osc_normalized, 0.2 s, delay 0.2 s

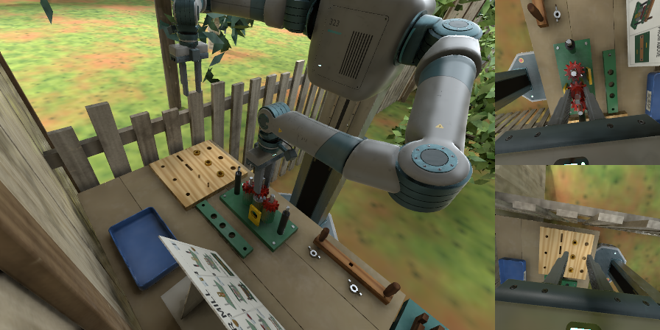R 449 -401 295, 0 0 -100, -100 -1 0, 45. L 471 36 133, 0 0 -100, 100 0 0, 31. Base. Camera 896 358 683, -55 -52 -66, -73 67 9

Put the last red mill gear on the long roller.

[0.000, 0.000, 0.000, 0.000, 0.000, 0.000, 0.30, 0.003, 0.000, -0.057, 0.000, 0.000, 0.000, 1.00, 0.000, 0.000, 0.000]
